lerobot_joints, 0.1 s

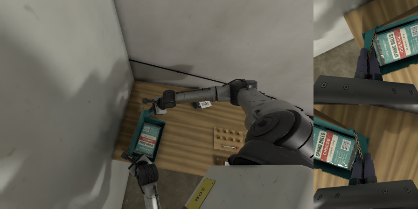R joints 11 50 -48 101 47 -41 -16, 422 -258 197, 37 39 -85, 79 -61 6, 2. L joints -18 -1 -40 108 -34 -70 36, 299 9 197, 53 3 -85, -5 -100 -6, 2. Torso joints 673. Base. Head -49 66. Camera 199 -45 979, 27 -31 -91, -75 -66 0
{"right_j1.pos": 11.1, "right_j2.pos": 49.5, "right_j3.pos": -47.5, "right_j4.pos": 101.0, "right_j5.pos": 47.4, "right_j6.pos": -41.0, "right_j7.pos": -15.8, "right_grip.pos": 2, "left_j1.pos": -17.6, "left_j2.pos": -1.3, "left_j3.pos": -39.5, "left_j4.pos": 107.8, "left_j5.pos": -33.5, "left_j6.pos": -70.4, "left_j7.pos": 36.2, "left_grip.pos": 2, "t1.pos": 673.4, "forward.pos": 0.0, "left.pos": 0.0, "turn_left.pos": 0.0, "pan.pos": -48.7, "tilt.pos": 66.0}

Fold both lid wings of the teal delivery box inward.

{"right_j1.pos": 5.1, "right_j2.pos": 47.1, "right_j3.pos": -42.3, "right_j4.pos": 103.7, "right_j5.pos": 37.0, "right_j6.pos": -41.6, "right_j7.pos": -2.9, "right_grip.pos": 0, "left_j1.pos": -19.3, "left_j2.pos": -6.4, "left_j3.pos": -38.4, "left_j4.pos": 104.5, "left_j5.pos": -41.8, "left_j6.pos": -70.0, "left_j7.pos": 45.0, "left_grip.pos": 0, "t1.pos": 673.4, "forward.pos": -0.1, "left.pos": 0.1, "turn_left.pos": 0.0, "pan.pos": -48.7, "tilt.pos": 66.0}
